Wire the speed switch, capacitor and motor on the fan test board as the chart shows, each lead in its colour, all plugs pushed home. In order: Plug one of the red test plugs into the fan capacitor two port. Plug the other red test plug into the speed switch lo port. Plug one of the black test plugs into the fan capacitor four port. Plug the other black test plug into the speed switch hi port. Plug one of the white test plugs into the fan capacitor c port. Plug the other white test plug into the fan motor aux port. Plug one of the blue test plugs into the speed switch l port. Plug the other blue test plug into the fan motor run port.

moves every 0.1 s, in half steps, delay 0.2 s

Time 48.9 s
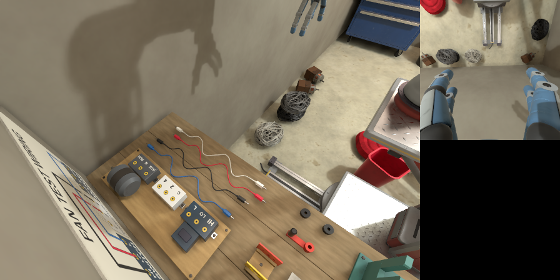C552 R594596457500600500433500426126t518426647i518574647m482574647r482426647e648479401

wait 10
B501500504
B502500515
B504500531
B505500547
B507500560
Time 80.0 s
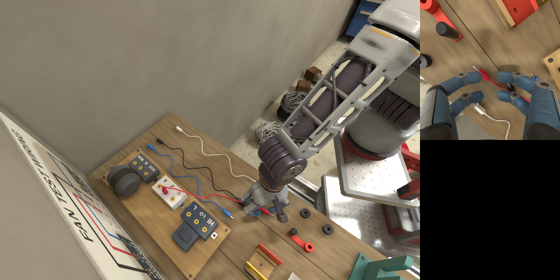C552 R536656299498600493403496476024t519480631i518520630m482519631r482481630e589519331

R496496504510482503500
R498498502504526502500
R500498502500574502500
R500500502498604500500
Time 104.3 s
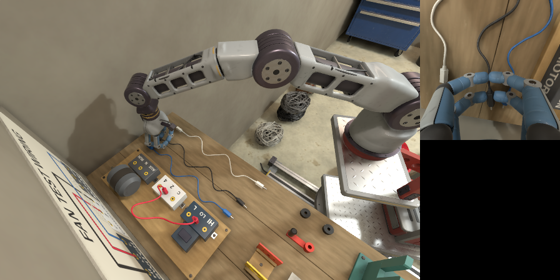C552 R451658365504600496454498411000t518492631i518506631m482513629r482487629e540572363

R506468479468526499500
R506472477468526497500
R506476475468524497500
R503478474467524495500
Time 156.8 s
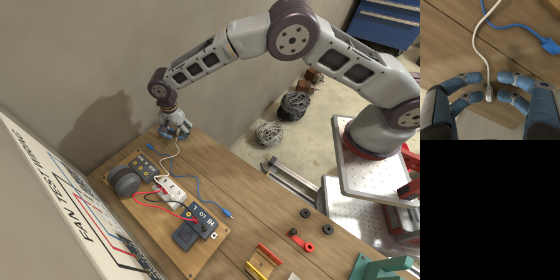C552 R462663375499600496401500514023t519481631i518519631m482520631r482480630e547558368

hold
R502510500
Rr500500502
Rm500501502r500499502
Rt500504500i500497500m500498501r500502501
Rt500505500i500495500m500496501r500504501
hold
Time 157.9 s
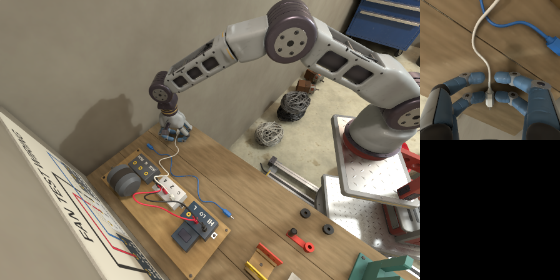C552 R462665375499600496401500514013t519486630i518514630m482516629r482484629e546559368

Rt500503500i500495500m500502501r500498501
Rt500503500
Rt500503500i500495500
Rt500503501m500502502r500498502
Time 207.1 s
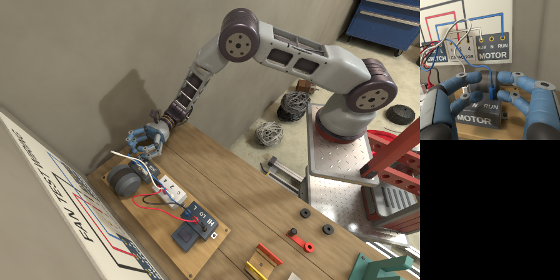C552 R435640344449490414414504550024t519480631i518520631m482520631r482480631e522569389

R555438545
R546446538
R537456531
R522474518
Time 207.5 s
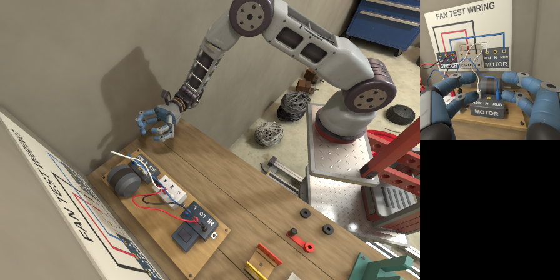C552 R445629353449491415414504551040t519472631i518527631m482528631r482472631e530555396

R509488507
hold
hold
R500500500
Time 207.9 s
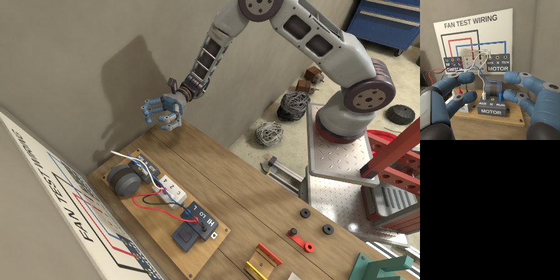C552 R452621358449491414414505551045t519469631i518530631m482531631r482469631e534548398

hold
hold
hold
hold
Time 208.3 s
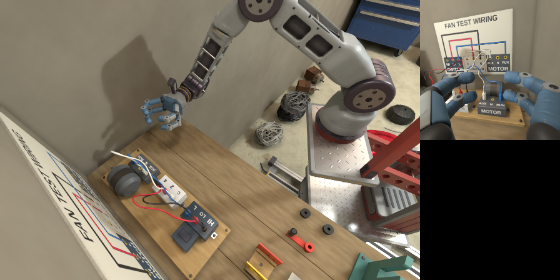C552 R452621358449491414414504550045t519469631i518530631m482531631r482469631e534548398

hold
hold
hold
hold
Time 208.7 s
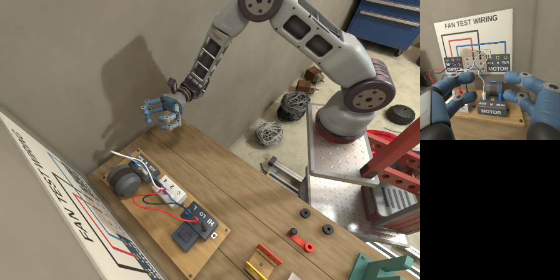C552 R452621358449490414414504550045t519469631i518530631m482531631r482469631e534549398

done
